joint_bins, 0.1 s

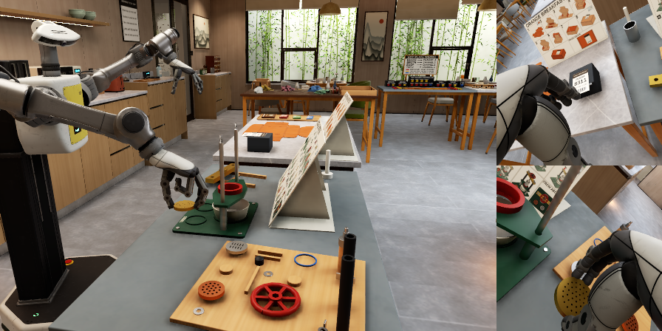R joints 23 106 -41 105 79 -34 33, 558 -645 132, 2 -2 -100, 99 -15 2, 49, tips 13 17 134, 25 82 135, 7 83 135, -11 47 60. L joints 99 76 -66 112 -95 84 -120, 552 199 334, 0 0 -100, -100 0 0, 104, tips 9 10 133, 25 -112 135, 6 -113 135, -11 -113 131. Torso joints 601. Base. Camera 606 -1524 492, 13 95 -29, 99 -13 -1

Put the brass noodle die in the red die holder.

128 132 130 141 119 127 141 83 128 128 128 128 128 128 128 128 128 128 128 128 128 128 128 128 128 128 128 255 128 128 128 128 128 128 128 128 128 128 128 128 128 128 128 128
